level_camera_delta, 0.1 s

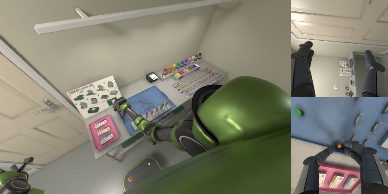R -238 850 465, 6 100 -4, 85 -7 -52, 21, tips 0 -20 146, 12 19 146, -12 18 147. L -641 511 24, -92 0 39, 0 100 0, 126, tips 0 75 145, 12 -74 147, -12 -74 147. Base. Head -33 52. Camera 899, 0 78 62, 100 0 0

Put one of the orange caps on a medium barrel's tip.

R500512502500500500499t500500500i500500500m500500500 L500500500 B500500500
